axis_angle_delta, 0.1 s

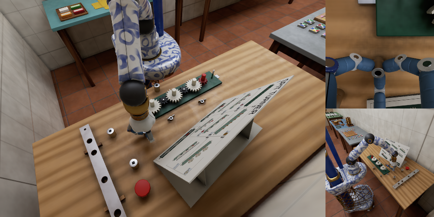R 491 -239 858, 0 0 -100, 50 87 1, 13, tips 0 -17 132, 12 6 132, -11 6 132. Base. Camera 771 -299 1423, -51 26 -82, 52 86 -5

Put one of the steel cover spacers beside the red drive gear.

position: -0.1 0.4 2.3; rotation: 0.00 0.01 -1.00 0.5; gripper: 0.0; thumb: 0.0 0.2 -0.2; index: -0.5 -0.2 -0.3; middle: 0.4 -0.2 -0.3
base: 0.0 0.0 0.0
